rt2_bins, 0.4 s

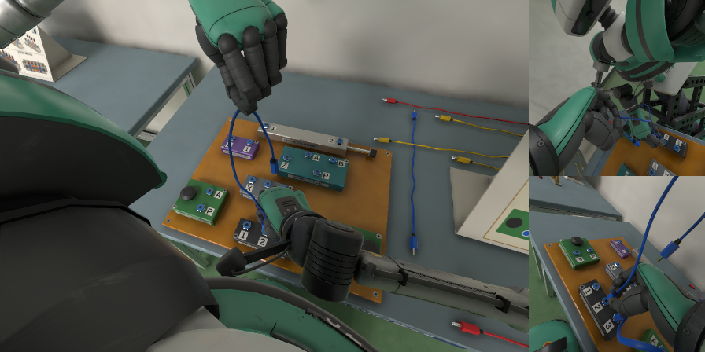R 229 155 891, -6 19 -98, 67 73 11, 5, tips 16 35 124, 24 57 125, 6 53 125, -10 43 56, -22 42 51. L 257 190 1134, -13 -27 -96, 40 87 -30, 0, tips 18 -38 107, 20 -51 108, 7 -44 67, -10 -42 60, -21 -41 54. Base. Head 35 52. Camera 100 43 1315, 43 35 -83, 57 -82 -5

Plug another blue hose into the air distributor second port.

0 128 128 123 124 129 128 255 128 129 127 128 127 128 128 128 128 128 128 128 128 128 128 128 128 117 128 128 128 255 128 128 128 128 128 128 128 128 128 128 128 128 128 128 128 128 128 128 128 128
